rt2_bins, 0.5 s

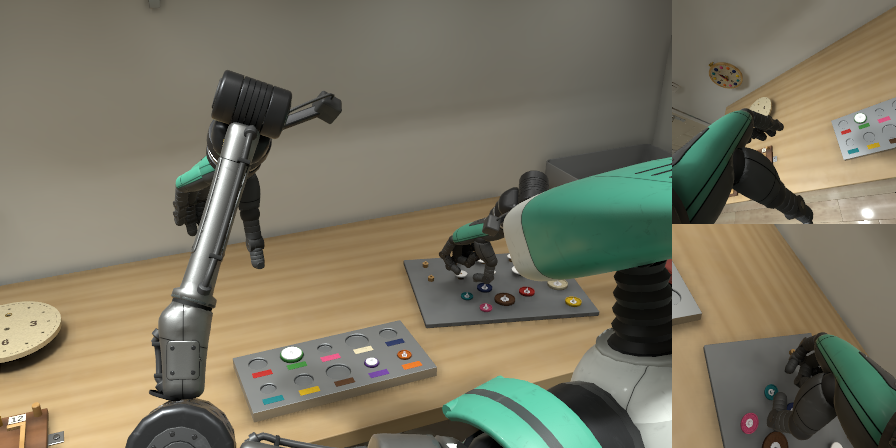R 577 -228 896, 0 1 -100, 97 24 1, 15, tips 17 26 107, 17 68 108, 6 43 74, -10 40 66, -22 39 59. L 467 284 1185, 0 0 -100, -100 0 0, 96, tips 15 12 123, 21 -106 124, 4 -106 125, -13 -107 122, -28 -104 102. Base. Camera -242 613 1578, 75 -50 -44, -57 -82 -3

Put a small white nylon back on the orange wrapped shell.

0 152 60 115 129 128 119 216 128 128 128 128 128 128 128 128 128 128 128 128 128 128 128 128 128 128 128 128 128 0 128 128 128 128 128 128 128 128 128 128 128 128 128 128 128 128 128 128
